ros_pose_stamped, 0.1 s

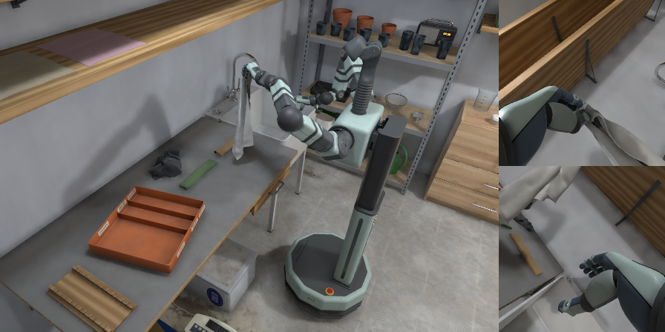R 463 -238 1066, 55 17 -82, 78 25 57, 66, tips 13 0 104, 18 79 105, 4 79 105, -10 79 102. L 566 94 1370, 71 -31 -63, -57 26 -78, 0, tips 14 -39 102, 19 -49 106, 4 -49 104, -10 -39 101. Base. Camera -210 1406 2039, 39 -68 -62, -86 -52 3
right_pose: {position: {x: 0.4628, y: -0.2381, z: 1.0656}, orientation: {x: 0.564, y: 0.769, z: 0.242, w: 0.178}}
right_gripper: {position: 0.0660}
right_thumb: {thumb_x: 0.0127, thumb_y: 0.0000, thumb_z: 0.1044}
right_index: {index_x: 0.0177, index_y: 0.0786, index_z: 0.1052}
right_middle: {middle_x: 0.0038, middle_y: 0.0786, middle_z: 0.1050}
right_ring: {ring_x: -0.0104, ring_y: 0.0792, ring_z: 0.1019}
left_pose: {position: {x: 0.5664, y: 0.0939, z: 1.3701}, orientation: {x: -0.492, y: 0.756, z: -0.359, w: 0.238}}
left_gripper: {position: 0.0000}
left_thumb: {thumb_x: 0.0136, thumb_y: -0.0388, thumb_z: 0.1017}
left_index: {index_x: 0.0191, index_y: -0.0487, index_z: 0.1060}
left_middle: {middle_x: 0.0036, middle_y: -0.0493, middle_z: 0.1040}
left_ring: {ring_x: -0.0098, ring_y: -0.0391, ring_z: 0.1007}
base: {forward: 0.0000, left: 0.0000, turn_left: 0.000}

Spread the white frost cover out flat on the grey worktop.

right_pose: {position: {x: 0.4627, y: -0.2381, z: 1.0657}, orientation: {x: 0.564, y: 0.769, z: 0.242, w: 0.178}}
right_gripper: {position: 0.0657}
right_thumb: {thumb_x: 0.0128, thumb_y: 0.0000, thumb_z: 0.1045}
right_index: {index_x: 0.0177, index_y: 0.0781, index_z: 0.1056}
right_middle: {middle_x: 0.0038, middle_y: 0.0784, middle_z: 0.1050}
right_ring: {ring_x: -0.0105, ring_y: 0.0794, ring_z: 0.1020}
left_pose: {position: {x: 0.5663, y: 0.0939, z: 1.3702}, orientation: {x: -0.493, y: 0.756, z: -0.359, w: 0.238}}
left_thumb: {thumb_x: 0.0175, thumb_y: -0.0657, thumb_z: 0.0846}
left_index: {index_x: 0.0156, index_y: -0.0248, index_z: 0.0940}
left_middle: {middle_x: 0.0040, middle_y: -0.0406, middle_z: 0.1000}
left_ring: {ring_x: -0.0098, ring_y: -0.0402, ring_z: 0.1007}
base: {forward: 0.0000, left: -0.0001, turn_left: 0.000}
